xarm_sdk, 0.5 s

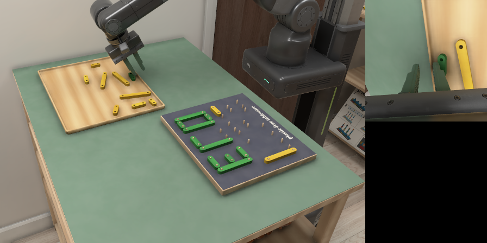R 613 -72 35, -42 -2 -91, 91 4 -42, 23. Base. Camera 932 1029 654, -33 -74 -59, -92 39 3
arm.set_servo_cartesian([612.9, -71.7, 35.1, -154.9, 0.0, 92.3])
arm.set_gripper_position(179)
base.move(0.0, 0.0, 0.0)

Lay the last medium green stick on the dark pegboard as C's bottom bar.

arm.set_servo_cartesian([622.9, -67.1, 43.7, -167.0, 0.0, 92.3])
arm.set_gripper_position(187)
base.move(-0.1, 0.0, 0.0)
